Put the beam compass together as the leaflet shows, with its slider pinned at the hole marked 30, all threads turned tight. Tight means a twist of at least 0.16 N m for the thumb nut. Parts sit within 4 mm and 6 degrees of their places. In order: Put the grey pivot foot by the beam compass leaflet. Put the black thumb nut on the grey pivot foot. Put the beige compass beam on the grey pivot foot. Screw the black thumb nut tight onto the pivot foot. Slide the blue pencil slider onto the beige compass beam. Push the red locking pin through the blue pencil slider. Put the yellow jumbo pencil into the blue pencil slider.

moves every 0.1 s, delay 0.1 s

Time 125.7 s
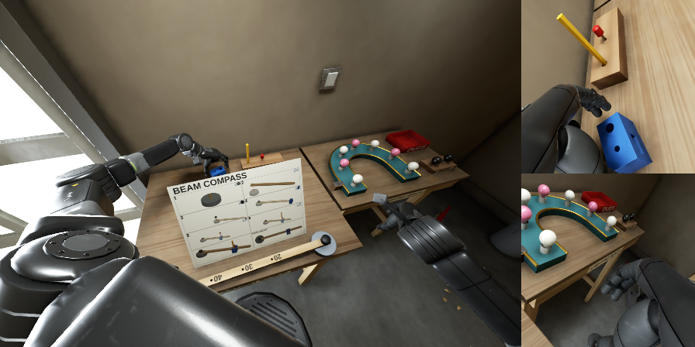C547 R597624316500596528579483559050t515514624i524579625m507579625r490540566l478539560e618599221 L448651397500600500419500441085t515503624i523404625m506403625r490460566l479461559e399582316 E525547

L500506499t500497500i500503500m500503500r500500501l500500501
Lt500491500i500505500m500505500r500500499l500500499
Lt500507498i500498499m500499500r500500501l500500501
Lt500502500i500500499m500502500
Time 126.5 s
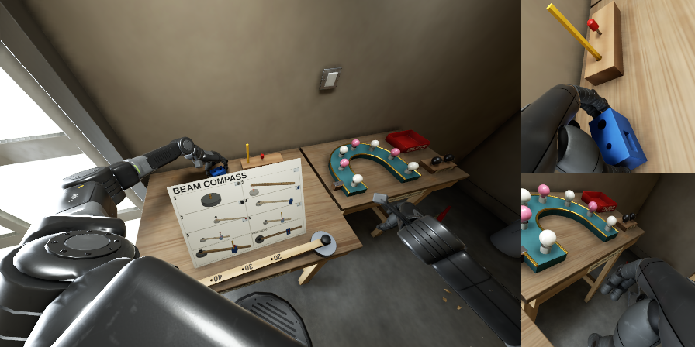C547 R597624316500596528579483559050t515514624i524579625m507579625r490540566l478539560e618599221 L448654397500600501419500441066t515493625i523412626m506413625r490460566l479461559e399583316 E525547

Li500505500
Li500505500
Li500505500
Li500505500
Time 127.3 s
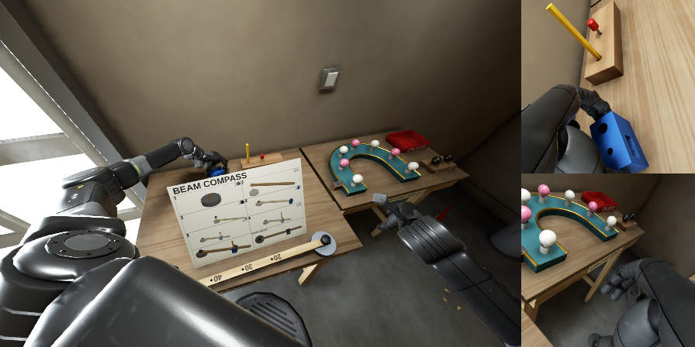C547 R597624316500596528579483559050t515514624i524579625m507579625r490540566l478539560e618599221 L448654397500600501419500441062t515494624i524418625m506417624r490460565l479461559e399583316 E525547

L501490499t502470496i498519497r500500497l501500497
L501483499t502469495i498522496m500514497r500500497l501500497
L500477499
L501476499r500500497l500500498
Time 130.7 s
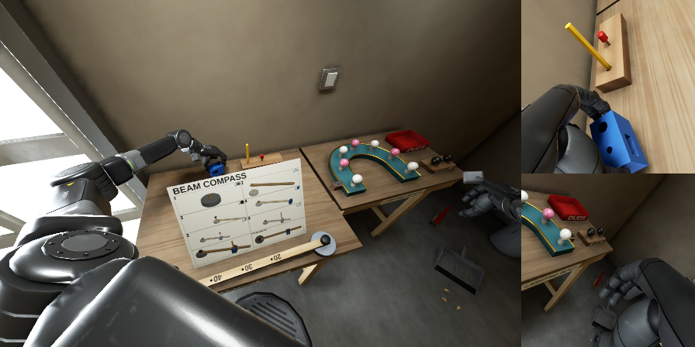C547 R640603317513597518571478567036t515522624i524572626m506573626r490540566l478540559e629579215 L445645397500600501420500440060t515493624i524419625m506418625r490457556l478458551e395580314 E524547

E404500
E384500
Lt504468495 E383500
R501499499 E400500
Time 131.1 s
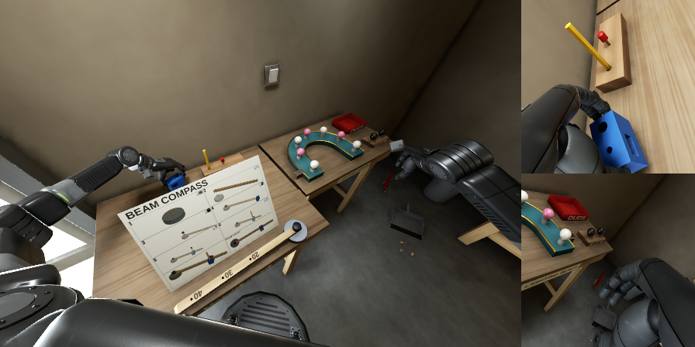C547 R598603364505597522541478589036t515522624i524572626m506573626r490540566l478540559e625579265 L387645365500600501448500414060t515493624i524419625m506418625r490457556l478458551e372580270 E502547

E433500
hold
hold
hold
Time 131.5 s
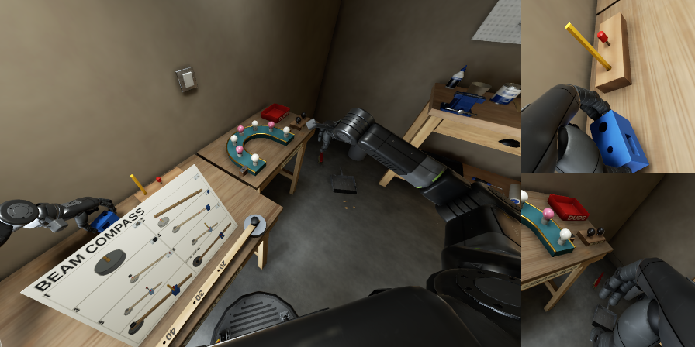C547 R556603387498597522514478597036t515522624i524572626m506573626r490540566l478540559e611579300 L354645327500600500475500403060t516493625i524419625m506418625r490457556l478458551e366580232 E485547

hold
hold
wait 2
B500499503
B499498509
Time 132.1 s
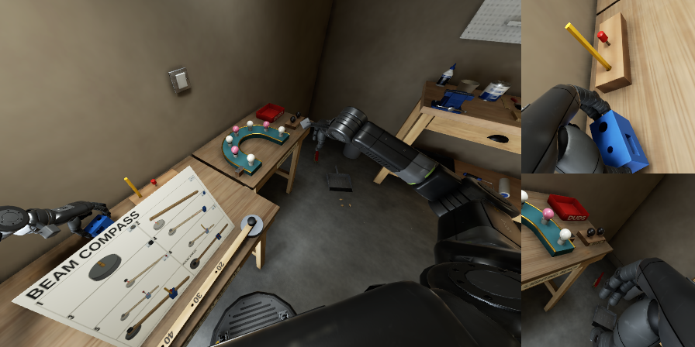C547 R555602387498597522513478597036t515522624i524572626m506573626r490540566l478540559e610579301 L353645326500600500476500403060t516493625i524419625m506418625r490457556l478458551e367580231 E485547

Lt501468495 B499496517
B498493524
B498491532
B497489539
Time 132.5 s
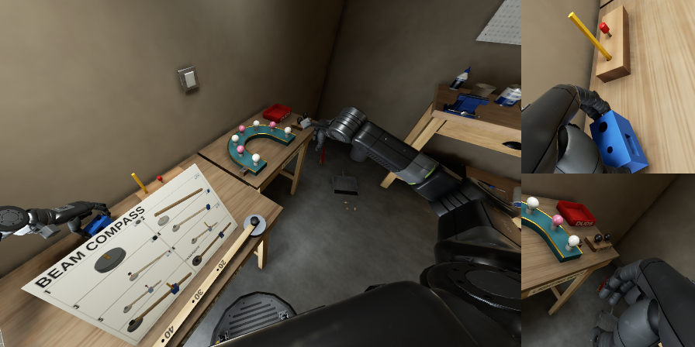C547 R555602387498597522513478597036t515522624i524572626m506573626r490540566l478540559e611579301 L353645326500600500476500403060t515493624i524419625m506418625r490457556l478458551e367580231 E485547

B497488546
B497486552
B497484559
B496483564
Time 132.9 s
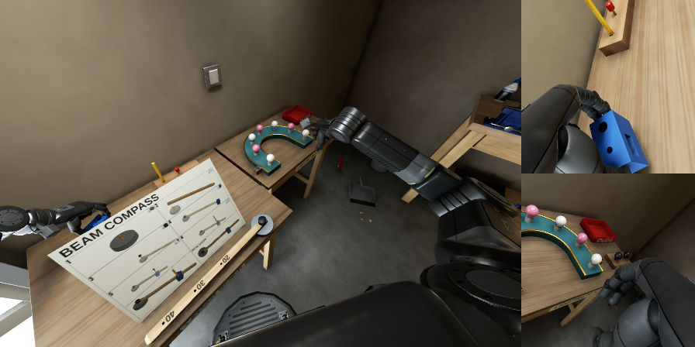C547 R555602387498597522513478597036t515522624i524572626m506573626r490540566l478540559e610579301 L353645326500600501476500403060t515493624i524419625m506418625r490457556l478458551e367580231 E485547

B496481570
B496480572
B496479577
B495479580
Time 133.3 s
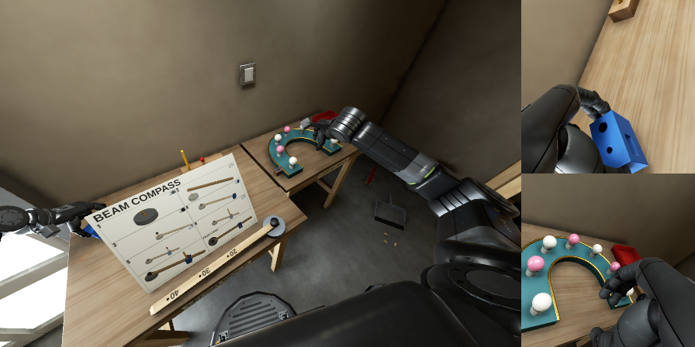C547 R555602387498597522513478597036t515522624i524572626m506573626r490540566l478540559e610579301 L353645326500600501476500403060t515493624i524419625m506418625r490457556l478458551e366580231 E485547

B495478584
B496477585
B496476588
B495476585
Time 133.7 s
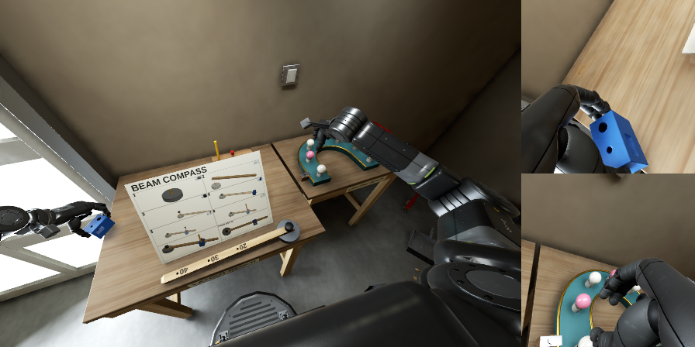C547 R555602387498597522513478597036t515522624i524572626m506573626r490540566l478540559e610579301 L353645326500600501476501403060t515493624i524419625m506418625r490457556l478458551e367580231 E485547

B495476586
B496477585
B496477586
B495478582
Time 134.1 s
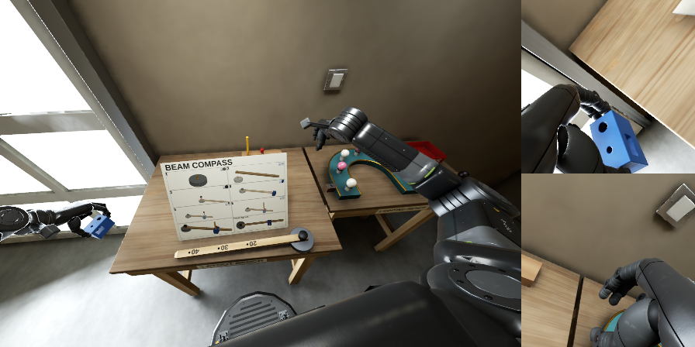C547 R555602387498597522513478597036t515522624i524572626m506573626r490540566l478540559e610579301 L353645326500600501476500403060t515493624i524419625m506418625r490457556l478458551e366580231 E485547

B495479578
B496480577
B496481573
B496482566
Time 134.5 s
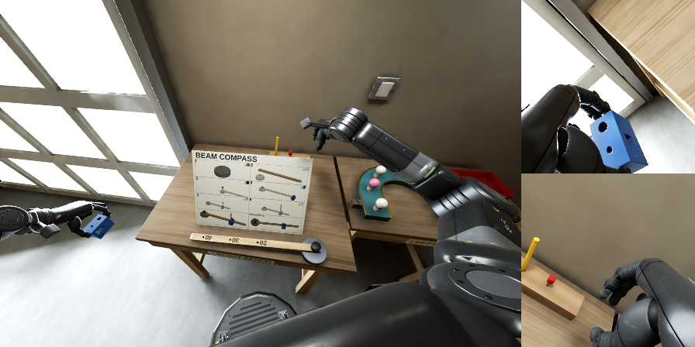C547 R555602387498597522513478597036t515522624i524572626m506573626r490540566l478540559e610579301 L353645326500600501476501403060t515493624i524419625m506418625r490457556l478458551e366580231 E485547

B496483562
B497485555
B497487549
B497488542
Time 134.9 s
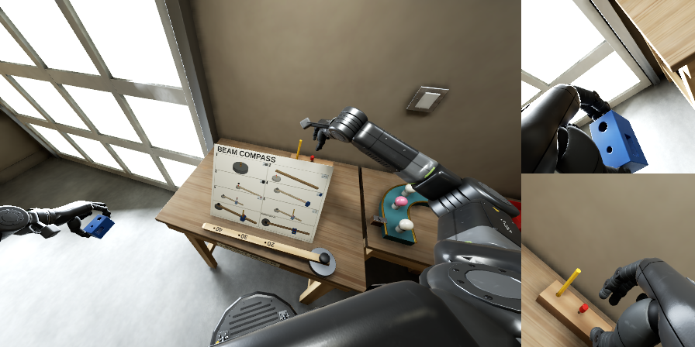C547 R555603387498597522513478597036t515522624i524572626m506573626r490540566l478540559e610579301 L353645326500600501476500403060t515493624i524419625m506418625r490457556l478458551e366580231 E485547

B498490535
B498493528
B499495520
B499497513
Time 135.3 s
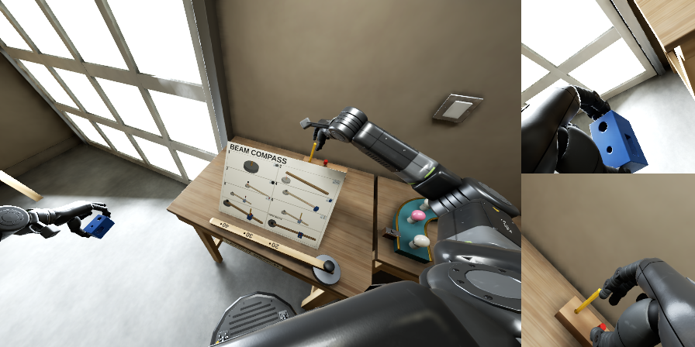C547 R554603387498597522513478597036t515522624i524572626m506573626r490540566l478540559e610579301 L353645326500600501476500403060t515493624i524419625m506418625r490457556l478458551e366580231 E485547

hold
hold
hold
R509501502499498500500 B500500500
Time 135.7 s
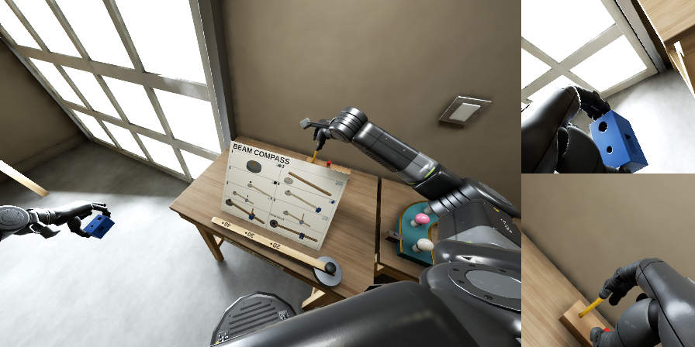C547 R555602387498597522513478597036t515522624i524572626m506573626r490540566l478540559e610579301 L353645326500600501476500403060t515493624i524419625m506418625r490457556l478458551e366580231 E485547

R519504507498496500500
R532509513496493500500
R539515518494490500500
R544521522494488500500
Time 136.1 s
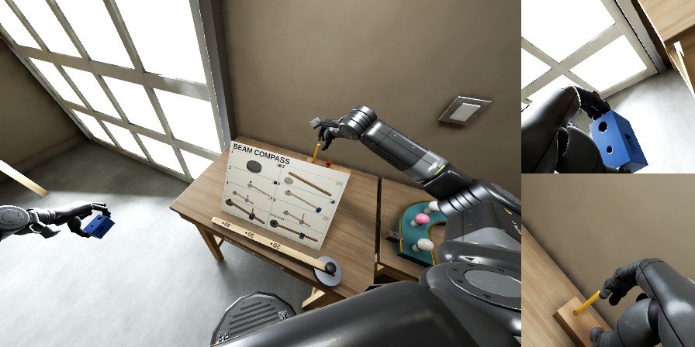C547 R565606392497599516504484599036t515522624i524572626m506573626r490540566l478540559e614577298 L353645326500600501476500403060t515493624i524419625m506418625r490457556l478458551e366580231 E485547

R542526524496488500500
R537532524499488499500
R529538522502487498500
R522544517504488498500
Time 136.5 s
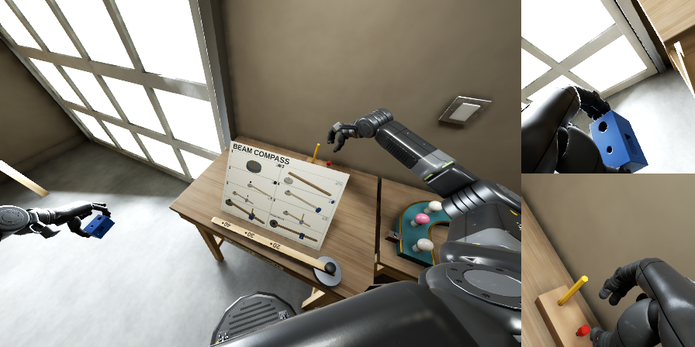C547 R580619401496599513487487598036t515521624i524572626m506573626r490540566l478540559e613578298 L353645326500600500476500403060t515493624i524419625m506418625r490457556l478458551e366580231 E485547

R515545512505489498500
R508536506503492498500
R503525502502495499500
R501512500
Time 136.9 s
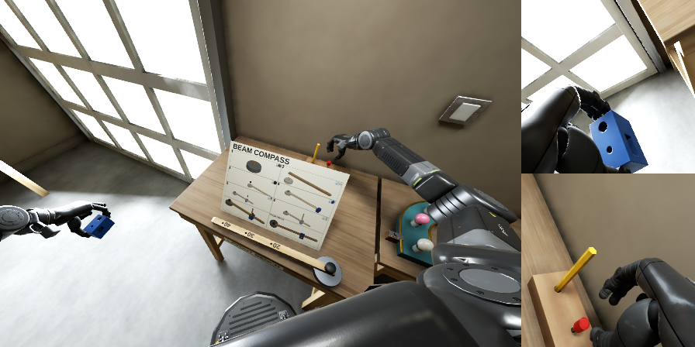C547 R584634405496599516475483595036t515521624i524572626m506573626r490540566l478540559e610584299 L353645326500600500476500403060t515493624i524419625m506418625r490457556l478458551e366580231 E485547

R500504499500499500500
hold
hold
hold
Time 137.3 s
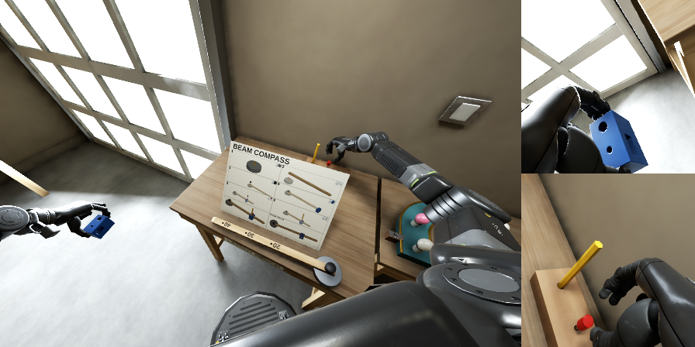C547 R584635405496599516474483595036t515521624i524572626m506573626r490540566l478540559e609584299 L353645326500600500476500403060t515493624i524419625m506418625r490457556l478458551e366580231 E485547

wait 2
R500498499
hold
R500498500
hold
R500499499
hold
R500503499
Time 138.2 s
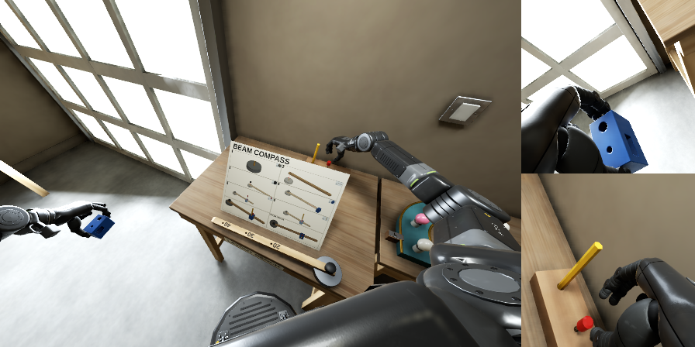C547 R584635405496599516474483595036t515521624i524572626m506573626r490540566l478540559e609584299 L353645326500600500476500403060t515493624i524419625m506418625r490457556l478458551e366580231 E485547

R500510499501500501500
R500517499
R500520499
R500519499i500499500m500499500
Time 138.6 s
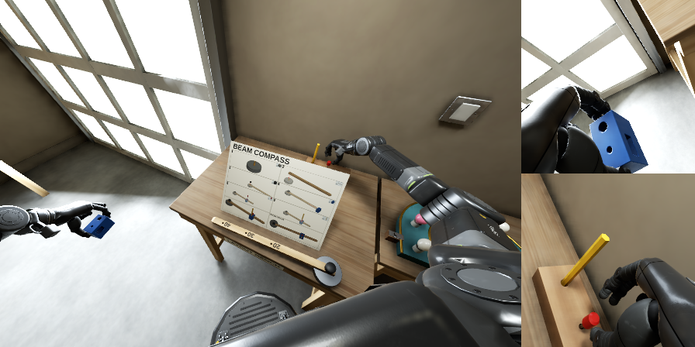C547 R584641406495598517474482595036t515521624i524572626m506573626r490540566l478540559e608587299 L353645326500600500476500403060t515493624i524419625m506418625r490457556l478458551e366580231 E485547

R500517499t500507499i499496499m500496499r500500499
R500511499t500502501i500497500m500497500
R500505499t500504499i500497499m500497499
Rt501512498i499493499m500493498r500500498l501500498
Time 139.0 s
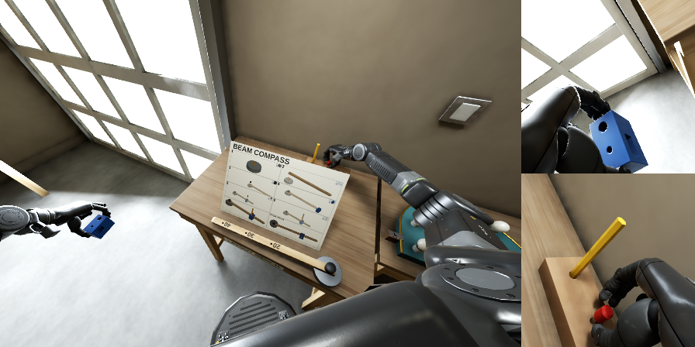C547 R584647406495598517474482595029t515525624i524569625m506569625r490540566l478540559e606589299 L353645326500600500476500403060t515493624i524419625m506418625r490457556l478458551e366580231 E485547

Rt500503500i500499500m500498500r501500500l501499500
Rt500507499i500497500m500497500r500500498l501500499
Rt499497502i501499501m500499502r500500501l500500501
Rt500501501i500497501m500496501l500500501
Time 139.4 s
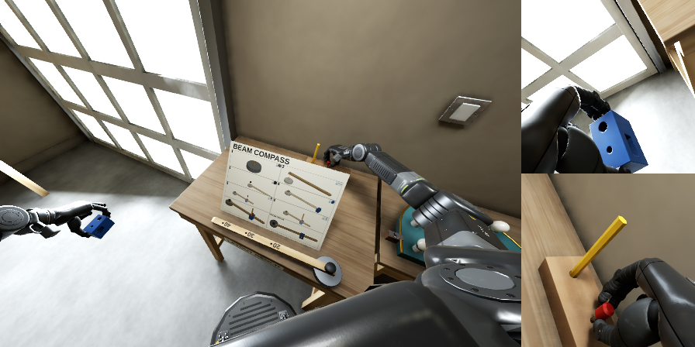C547 R584647406495598517474482595018t515532623i524565625m506565625r490540565l479539558e606589299 L353645326500600500476500403060t515493624i524419625m506418625r490457556l478458551e366580231 E485547

Ri500496500m500496500
Ri500498499m500498499
Rt501512497i499494498m500494498r500500499l500500499
Rt500502500i500498500m500498500r500500501l500500501
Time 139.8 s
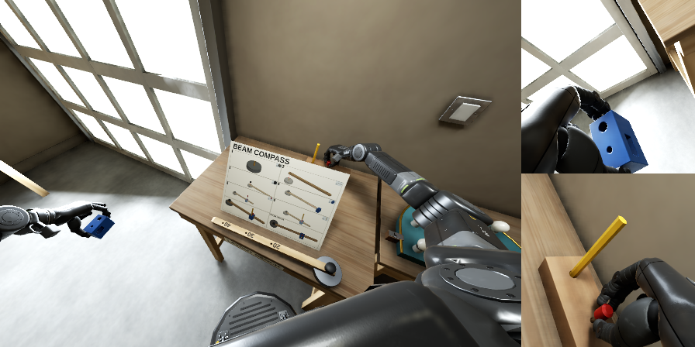C547 R584647406495598517474482595013t515533624i524561625m506561625r490540566l479539559e606589299 L353645326500600500476500403060t515493624i524419625m506418625r490457556l478458551e366580231 E485547

Rt500505498i500498500m500498499r500500499l500500499
Rt501513495i499494498m500494497r500501498l500500498
Rt502520493i498491497m500491496r500500497l501500497
R500496499t501518494r500500497
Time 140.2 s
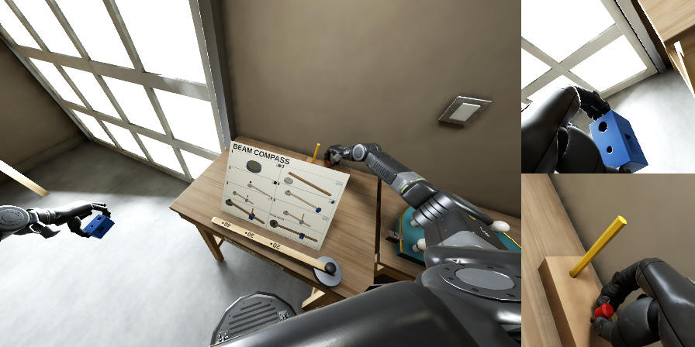C547 R584647406495598517474482595010t516535623i523560625m506560624r490540564l479539557e606589299 L353645326500600500476500403060t515493624i524419625m506418625r490457556l478458551e366580231 E485547

R500490499t501518493m499491496r500500497l501501497
R501482499t501517494i499491497r500500497
R501476499t501515494i499492497r500500497l500500498
R500475499t501514495m500492497r500500497l500500498e508487500
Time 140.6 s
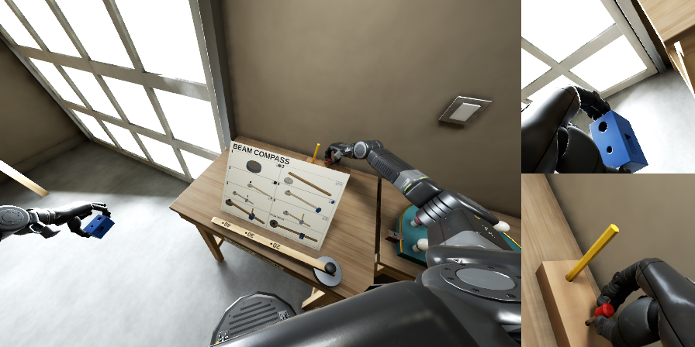C547 R584641405495598517474482595010t515536623i524560625m506560624r490540560l479540555e608587299 L353645326500600500476500403060t515493624i524419625m506418625r490457556l478458551e366580231 E485547

R500477499t501513496i499493498l500500498
R500485499i499494498m500493498r500501497l500501498
R501492499l500501498
Rt501512496i499495498m500494497
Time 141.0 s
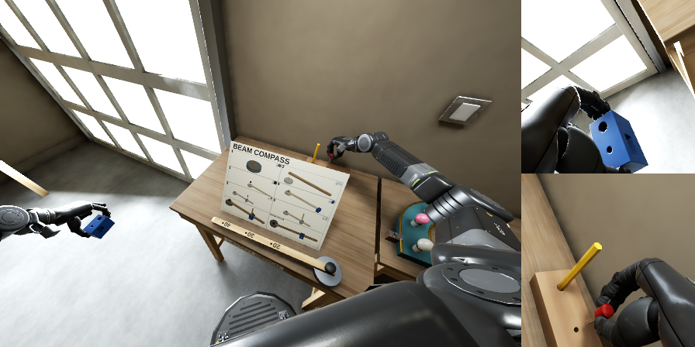C547 R584635406495598517474482595010t515535624i524560625m506560625r490541557l479541552e610583299 L353645326500600500476500403060t515493624i524419625m506418625r490457556l478458551e366580231 E485547

Rt501511496m500495497r499501499l500501499
Rt500510497i499496499m500495498
R500498498t500509497m500496498r499502499 L502498499
R500493497497501501500t501511496i499495498m500495498 L510498501
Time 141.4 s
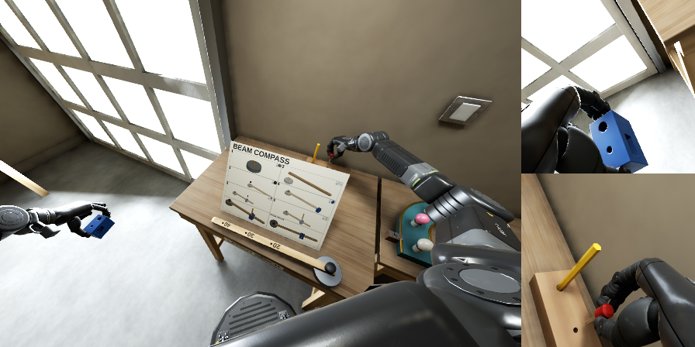C547 R584634405495598517474482595010t515535624i524560625m506560625r490542556l478541551e610583299 L353645326500600500476500403060t515493624i524419625m506418625r490457556l478458551e366580231 E485547

R499486494494502501500 L520499503500501500500
R496483489492504501500m500494498 L535499507500502500500
R493483485491505501500t501513496i499493498m500493497 L547498509500503500500
R490486482490505501500t501516495i499492498m500491497 L555497511500503500500
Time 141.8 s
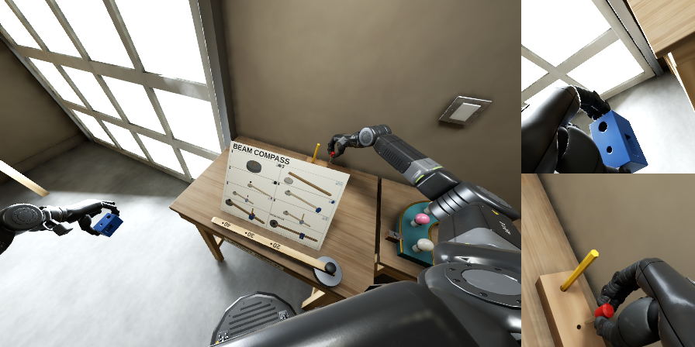C547 R582629401494600507479492597010t515535623i524560624m506560625r490543556l478542551e611580299 L366645329499600500473500404060t515493624i524419625m506418625r490457556l478458551e367580231 E485547

R487488483490504501500 L555497511500502500500
R483491484490504500500 L556498512500503499500
R481491486490504500500t501514495i498494498m499493497 L557498512500503499500
R482493488492503500500t501511496i499495498m499494497 L556497512501503500500
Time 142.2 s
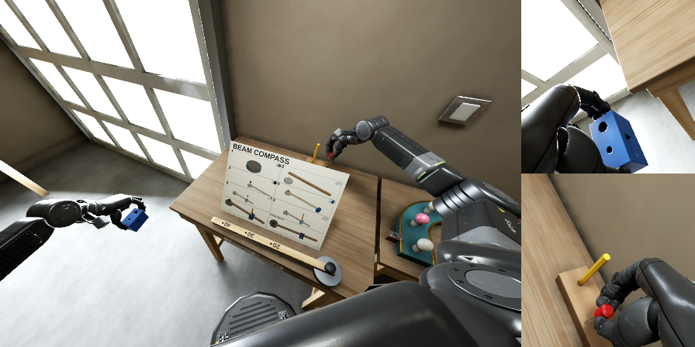C547 R576625395493600494485505599010t515535624i524559625m506560625r490543556l478542551e611578300 L388645334500600500470500405060t515493624i524419625m506418625r490457556l478458551e368583235 E485547

R485495491494503501500t500509497i499496499m499495498 L556498512501503500500e509511520
R491497494t500508498 L556498512e511512523
R497498497i499497499m500496498 L556498512500502500500
L555499511500503500500
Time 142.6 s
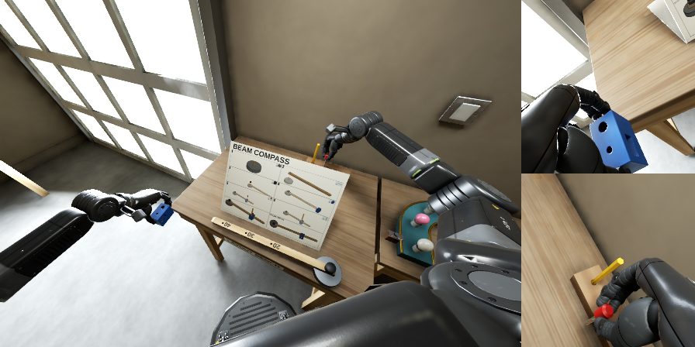C547 R572624392492599489487510599011t515534624i524560625m506560625r490543556l478542551e610578301 L411644339500600501467501406060t515493624i524419625m506418625r490457556l478458551e373589244 E485547

L557500511500503499500
Rt500508498m500497499 L556501511500503499500
L554503510500503500500
L546509507
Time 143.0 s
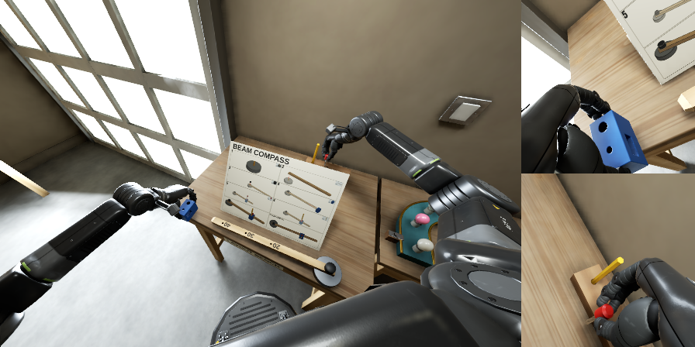C547 R572624392492599489487510599011t515534624i523560625m506560625r490543556l478542551e609578301 L434645343500600500463500407060t515493624i524419625m506418625r490457556l478458551e382596255 E485547

Rt501507498 L533513503500502500500
L519515500
Rt500506498i500497499 L508514499
L500509498
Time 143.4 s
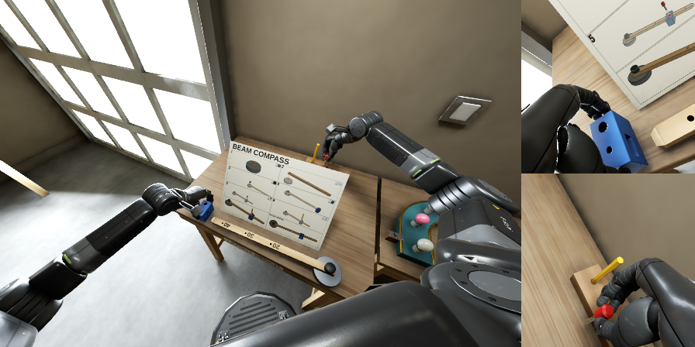C547 R571625392492599489487510599011t515534624i524560625m506560625r490543556l478542551e609578301 L444651344500600500461500408060t515493624i524419625m506418625r490457556l478458551e387601258 E485547

hold
L499499499
Rt501508497i499497499
Rm500496498
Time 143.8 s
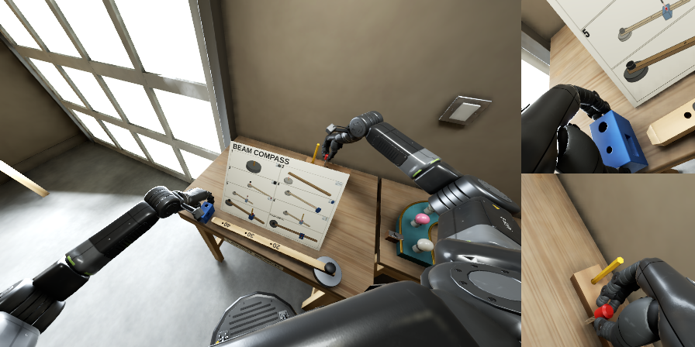C547 R572624392492599489487510599011t515534624i524560625m506560625r490543556l478542551e609578301 L444653344500600500461500408060t515493624i524419625m506418625r490457556l478458551e388601258 E485547

Rt501509498i499496499m500495498
Rt501511497i499495499m500494498
R498498498t501514496i499493498m500493497 L498499498
Rt501513496i499494498m500494498 L497499498
